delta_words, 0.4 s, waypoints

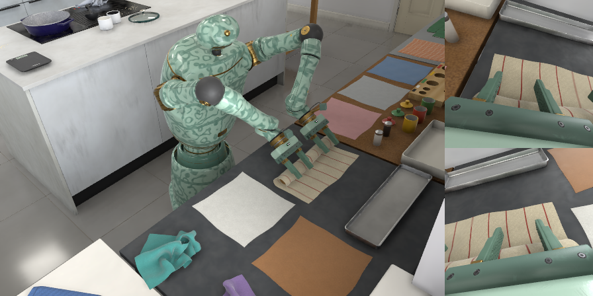R 237 907 1065, 59 58 -56, -69 0 -72, 60. L 362 907 1202, 59 58 -56, -68 -1 -73, 60. Base. Camera 1734, -4 60 80, 100 6 0

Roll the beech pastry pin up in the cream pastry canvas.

R left 23 up 16 away 22 tipaway 0 L left 24 up 16 away 22 B500500500
